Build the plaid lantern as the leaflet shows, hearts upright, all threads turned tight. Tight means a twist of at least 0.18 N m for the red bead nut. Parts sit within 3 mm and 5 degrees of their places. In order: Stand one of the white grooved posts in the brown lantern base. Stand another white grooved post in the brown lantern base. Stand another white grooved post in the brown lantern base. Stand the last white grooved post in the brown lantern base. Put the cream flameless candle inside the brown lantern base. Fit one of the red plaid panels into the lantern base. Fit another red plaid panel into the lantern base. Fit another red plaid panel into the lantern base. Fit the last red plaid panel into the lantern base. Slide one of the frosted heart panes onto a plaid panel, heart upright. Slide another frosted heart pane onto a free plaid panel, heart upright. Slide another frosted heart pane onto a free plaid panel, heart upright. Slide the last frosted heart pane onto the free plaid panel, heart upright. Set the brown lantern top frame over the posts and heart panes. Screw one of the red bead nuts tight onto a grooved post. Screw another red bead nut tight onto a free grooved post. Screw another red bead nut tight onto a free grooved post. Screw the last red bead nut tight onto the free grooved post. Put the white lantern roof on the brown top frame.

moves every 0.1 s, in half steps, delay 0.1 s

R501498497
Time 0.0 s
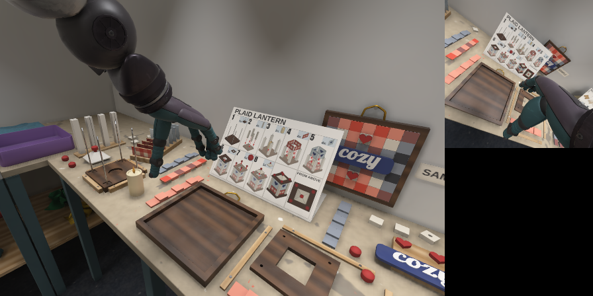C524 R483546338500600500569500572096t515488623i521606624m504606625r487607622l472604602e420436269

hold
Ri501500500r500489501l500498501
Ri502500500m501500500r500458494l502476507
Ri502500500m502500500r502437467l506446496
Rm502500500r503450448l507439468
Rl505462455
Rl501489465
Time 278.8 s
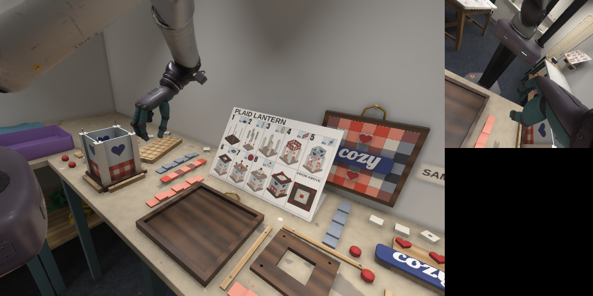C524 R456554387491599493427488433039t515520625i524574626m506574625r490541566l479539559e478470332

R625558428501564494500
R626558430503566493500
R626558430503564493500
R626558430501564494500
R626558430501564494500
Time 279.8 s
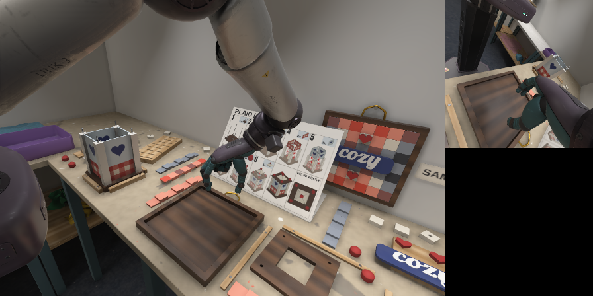C524 R507578360495600501401495516060t515509625i524584625m506584625r490541566l479539559e491481301

R623560432498564494500
R621564433498562494500
R613570438498558494500
R582568454498544497500
R547562474498526497500
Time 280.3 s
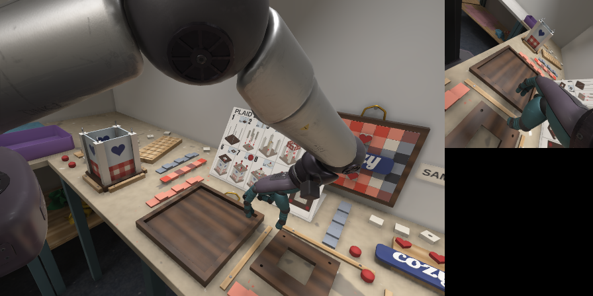C524 R535592346499600501420499560060t515509625i524584625m506584625r490541566l479539559e496497292

R518544488499512498500
R505528497
R502514499
R500506500
hold
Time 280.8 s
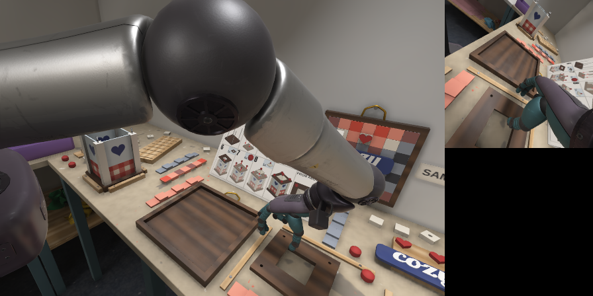C524 R539600343499600500425499566060t515509625i524584625m506584625r490541566l479539559e497502292

R497500499
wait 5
R497498502
R495500503
hold
hold
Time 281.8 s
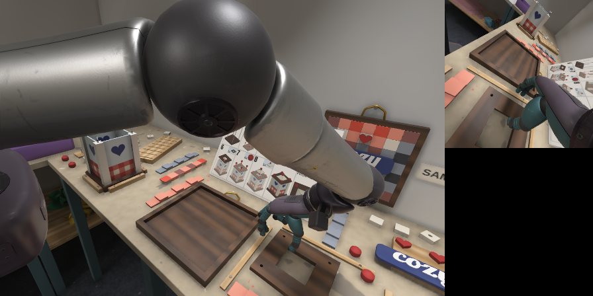C524 R539600343499600500425499566060t515509625i524584625m506584625r490541566l479539559e497502292

hold
hold
R497508502
R497520502
R495532503
R495540503
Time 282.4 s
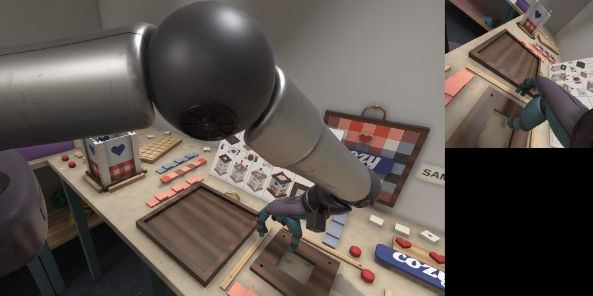C524 R539602344499600500425499566060t515509625i524584625m506584625r490541566l479539559e497503292

R497540502
R497538502
R497532499501500497500
R497524499
hold
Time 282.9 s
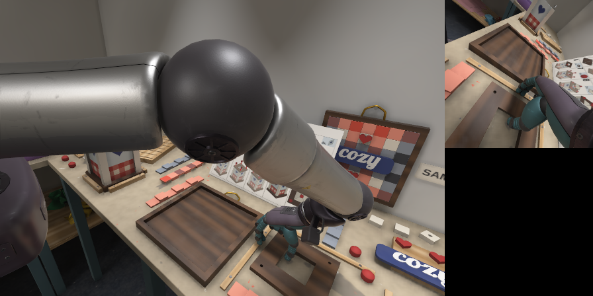C524 R538610344500600500425499566060t515509625i524584625m506584625r490541566l479539559e498508294

hold
hold
R497496499
R497480499
R497462499
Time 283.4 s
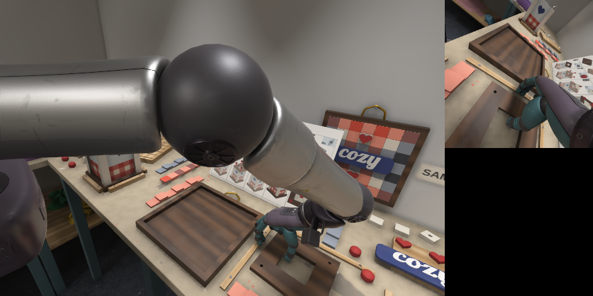C524 R538610344499600501425499566060t515509625i524584625m506584625r490541566l479539559e498509294

R497446499
R497450499
R497460499
R497476499
R497484499
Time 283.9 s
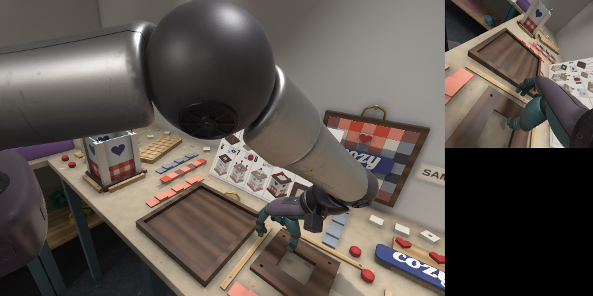C524 R538602344500600500425500566060t515509625i524584625m506584625r490541566l479539559e497502292

hold
hold
hold
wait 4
R500498500t500505500i500495500m500495500
R500496500
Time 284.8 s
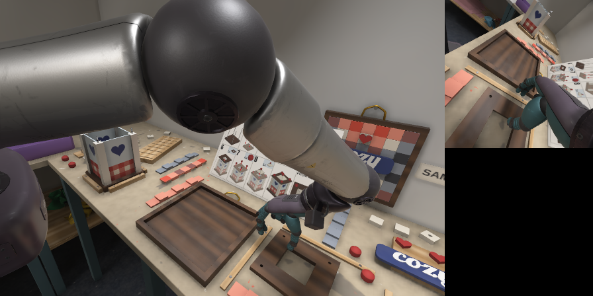C524 R538600344500600500425500566060t515509625i524584625m506584625r490541566l479539559e497501292

Rt500505500i500495500
Rt500505500m500498500
Rt501516497i500492499m500492498r500500498l500501498
R497498499498500501500t500500499i501500500m500499500r500499500l500501500
Ri500502500m500502500r500500501l500500501
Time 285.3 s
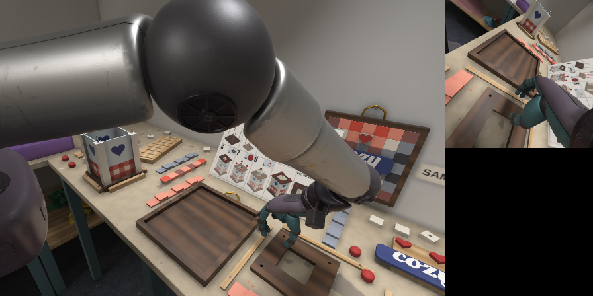C524 R539600344500600500425500566037t516523624i524575625m506575624r490541565l479539558e497501292

Rt499492501m500504501r500500501
R497498499500500500500
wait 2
R497510499
R497520499
R496534498
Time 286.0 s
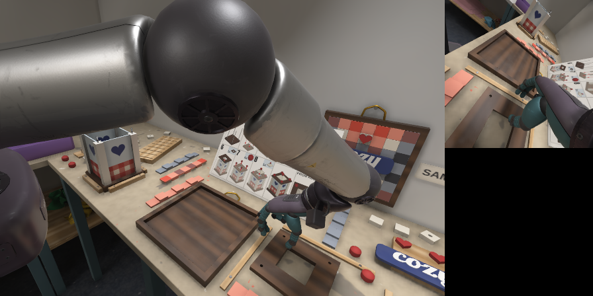C524 R539601344500600500425500566048t515515624i524579625m506578625r490540566l478539560e497501293

R497540499
R499542498
R499538498
R497532499
R497522499
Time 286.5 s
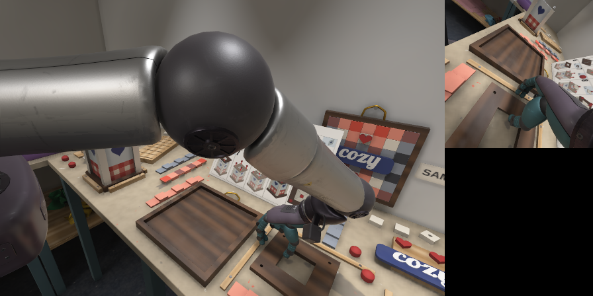C524 R539609344500600500425500566048t515515624i524579625m506578625r490540566l478539560e498508294

R497514499
hold
hold
hold
Rt501507500i497493500m498500500
Ri497491500m497488500
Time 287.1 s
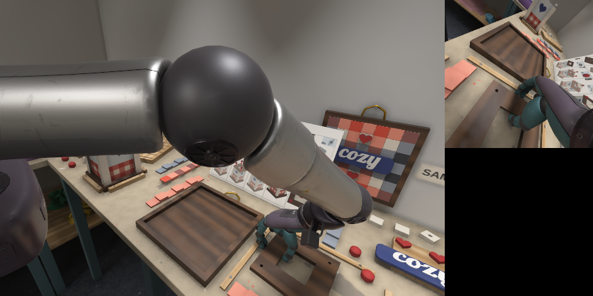C524 R539611344500600500425500566048t515515624i523578625m506578625r490540566l478539560e499509294

Ri498493500
Rt501507500i500493500
Rt501510499i500491499
Rt501511499i500489499m500495499
Ri500488498
Ri499487497m500496499
hold
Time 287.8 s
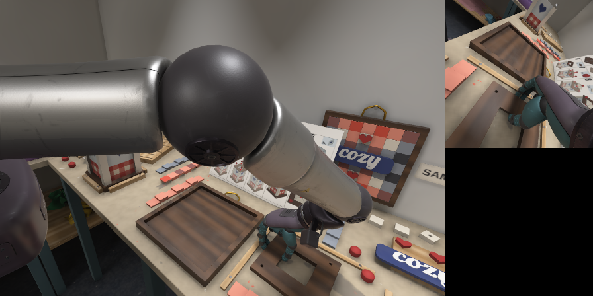C524 R538611344500600500425500566039t515516625i521570626m503571626r490540566l478539560e499509294

hold
R499488498
R497476499
R497456499
R497440499
R497440499
R498448501
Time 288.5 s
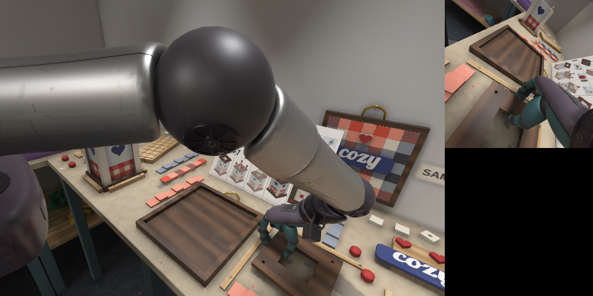C524 R538606344500600500425500566040t515515625i521569626m503570626r490540566l478539560e498505293

R498464501
R498478501
R497486499
hold
hold
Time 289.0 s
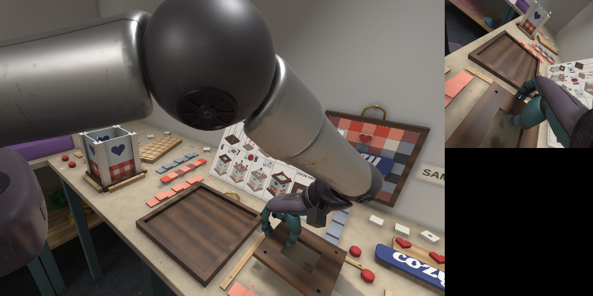C524 R539599344500600500425500566040t515515625i521569626m503570626r490540566l478539560e497500292

hold
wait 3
R487466509
R473436520
R446414542
R421412559499500498500e471412493
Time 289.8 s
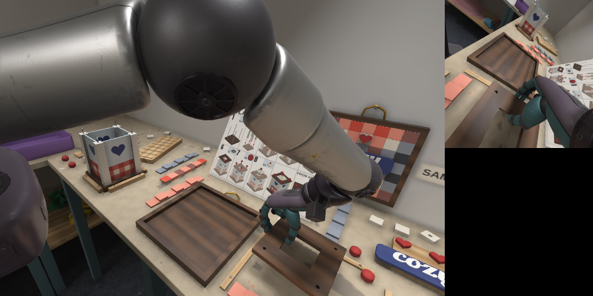C524 R537595345500600500425500566040t515515625i521569626m503570626r490540566l478539560e496497292

R404418572499498498500e468410502
R396424578
R392428583
R390430584
R390428584499500498500
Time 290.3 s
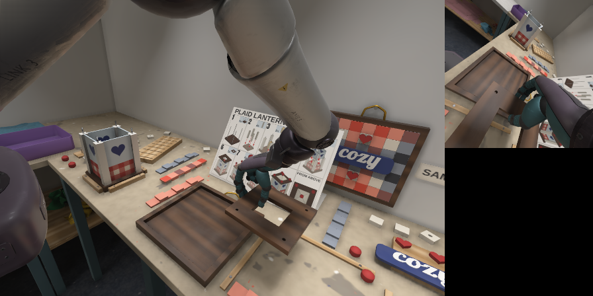C524 R520579359501600500424501565040t515515625i521569626m503570626r490540566l478539560e490479292

R391428581
R391428581
R391430581
R392430583500498500500
R392430583
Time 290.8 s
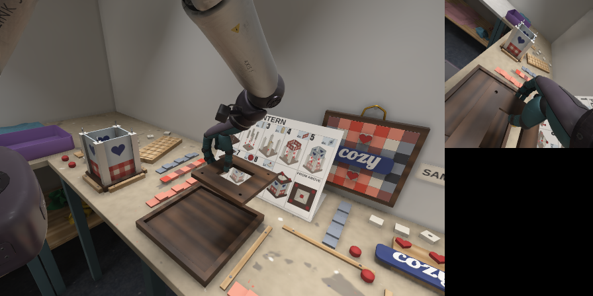C524 R498565375501600499424502565040t515515625i521569626m503570626r490540566l478539560e481464298

R392430583
R391430581
R387438583499498498500
R386446584
R383462588
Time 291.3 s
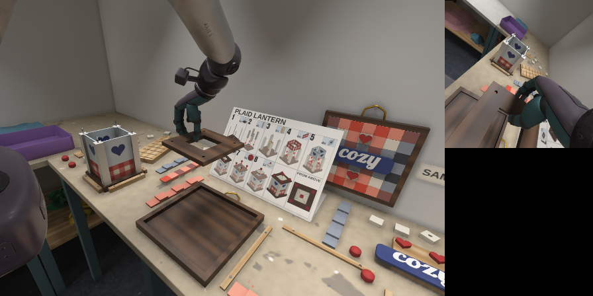C524 R474550394502600499423502564040t515515625i521569626m503570626r490540566l478539560e471453309

R382474589
R381488592
R380498590
R380502590
R380504590499498498500
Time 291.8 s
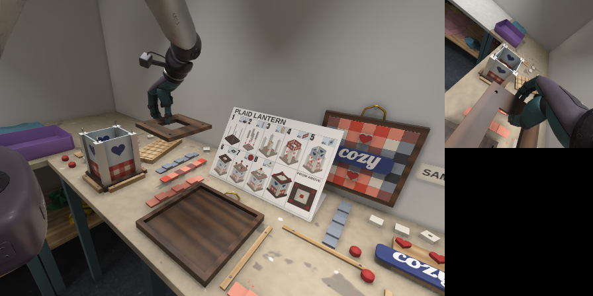C524 R452547411502600498423503564040t515515625i521569626m503570626r490540566l478539560e466451320

R380504590
R378504592
R380506590
R380504590
R380504590
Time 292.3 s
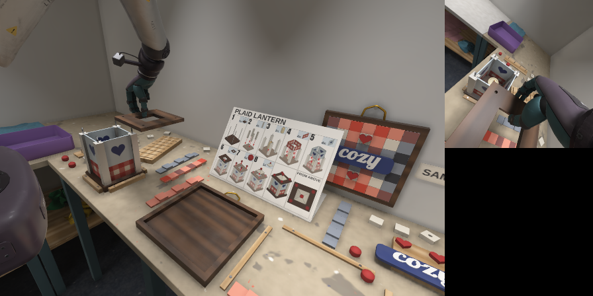C524 R428548430502600497423504563040t515515625i521569626m503570626r490540566l478539560e459454339

R380506590502498499500
R382512589501498497500
R387522583
R416532562
R449538536
